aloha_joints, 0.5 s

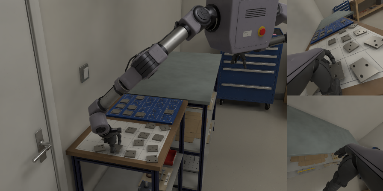R joints -41 69 129 16 -45 58, 363 -402 196, 0 0 -100, 100 0 0, 96, tips 15 -12 123, 26 105 124, 5 106 125, -16 106 122, -40 102 103. L joints -38 63 54 140 -57 -108, 97 625 10, -11 -11 -99, -82 58 3, 27, tips 14 -18 109, 24 -75 110, 5 -44 68, -11 -40 59, -27 -38 54. Torso joints 653. Base. Camera -1032 1054 809, 82 -42 -40, -47 -88 -2
[-0.655, 1.094, 0.947, 2.437, -1.000, -1.893, 0.28, 0.014, -0.018, 0.109, 0.024, -0.075, 0.110, 0.005, -0.044, 0.068, -0.011, -0.040, 0.059, -0.027, -0.038, 0.054, -0.722, 1.210, 2.259, 0.272, -0.779, 1.007, 1.00, 0.015, -0.012, 0.123, 0.026, 0.105, 0.124, 0.005, 0.106, 0.125, -0.016, 0.106, 0.122, -0.040, 0.102, 0.103, 0.653, 0.000, 0.000, 0.000]

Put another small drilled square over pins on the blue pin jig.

[-0.876, 1.287, 1.366, 2.606, -0.677, -1.757, 0.13, 0.018, -0.030, 0.105, 0.023, -0.064, 0.106, 0.005, -0.045, 0.063, -0.011, -0.041, 0.056, -0.027, -0.040, 0.051, -0.725, 1.212, 2.258, 0.269, -0.777, 1.011, 1.00, 0.015, -0.012, 0.123, 0.026, 0.105, 0.124, 0.005, 0.106, 0.125, -0.016, 0.106, 0.122, -0.040, 0.102, 0.103, 0.653, 0.000, 0.000, 0.000]
